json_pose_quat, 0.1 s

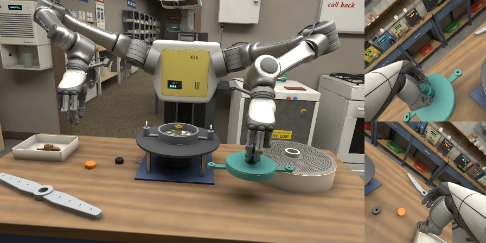R 580 -315 980, -1 0 -100, 100 0 -1, 45, tips 14 20 134, 26 81 135, 6 81 135, -11 43 71. L 709 214 946, 0 0 -100, -99 12 0, 24, tips 15 -29 134, 26 -69 135, 6 -69 135, -11 -45 62. Base. Camera 1382 57 1245, -95 -5 -31, -6 100 4
{"right": {"position": [0.580, -0.315, 0.980], "rotation": [0.002, -0.709, -0.706, 0.001], "gripper": 0.045, "thumb": [0.014, 0.020, 0.134], "index": [0.026, 0.081, 0.135], "middle": [0.006, 0.081, 0.135], "ring": [-0.011, 0.043, 0.071]}, "left": {"position": [0.709, 0.214, 0.946], "rotation": [0.001, -0.665, 0.747, 0.000], "gripper": 0.024, "thumb": [0.015, -0.029, 0.134], "index": [0.026, -0.069, 0.135], "middle": [0.006, -0.069, 0.135], "ring": [-0.011, -0.045, 0.062]}, "base": [0.000, 0.000, 0.000]}

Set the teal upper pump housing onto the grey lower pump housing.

{"right": {"position": [0.581, -0.315, 0.980]}, "left": {"position": [0.686, 0.182, 0.987], "rotation": [0.000, -0.664, 0.747, 0.003], "gripper": 0.009, "thumb": [0.017, -0.047, 0.129], "index": [0.025, -0.059, 0.132], "middle": [0.006, -0.059, 0.131], "ring": [-0.011, -0.046, 0.061]}}
